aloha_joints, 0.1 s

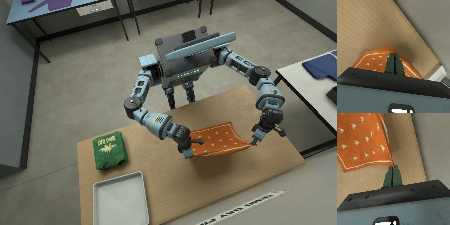R joints 131 33 -97 77 -86 73 -39, 663 -187 236, 32 14 -94, 94 -14 30, 2. L joints 122 25 -81 57 -90 80 60, 708 185 232, 28 -23 -93, 42 -84 33, 3. Torso joints 395. Base. Camera 848 -309 1131, -48 9 -87, 31 95 -7
[2.121, 0.445, -1.421, 1.003, -1.564, 1.388, 1.050, 0.03, 2.286, 0.575, -1.692, 1.347, -1.506, 1.282, -0.675, 0.02, 0.395, 0.000, 0.000, 0.000]

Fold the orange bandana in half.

[2.121, 0.439, -1.420, 0.993, -1.565, 1.384, 1.043, 0.05, 2.286, 0.576, -1.693, 1.350, -1.509, 1.279, -0.669, 0.00, 0.395, 0.000, 0.000, 0.000]
